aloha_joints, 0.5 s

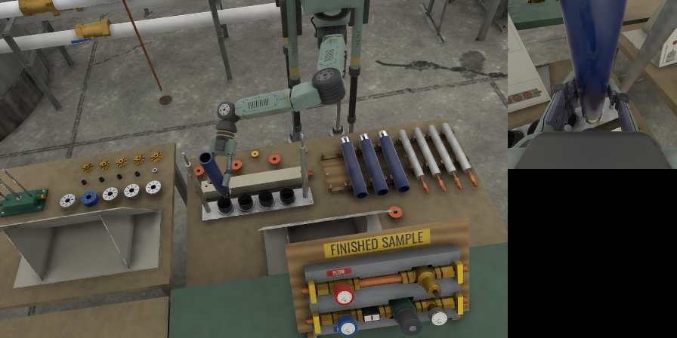R joints 8 100 105 99 -35 -78 -101, 721 -504 876, 82 -30 -49, -34 -94 1, 46. Torso joints 618. Base. Camera 1564 -307 2007, -61 -5 -79, 10 99 -13
[0.144, 1.745, 1.825, 1.720, -0.619, -1.353, -1.771, 0.38, 0.618, 0.000, 0.000, 0.000]

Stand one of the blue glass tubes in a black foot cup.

[0.171, 1.698, 1.865, 1.669, -0.523, -1.327, -1.799, 0.30, 0.617, 0.000, 0.000, 0.000]
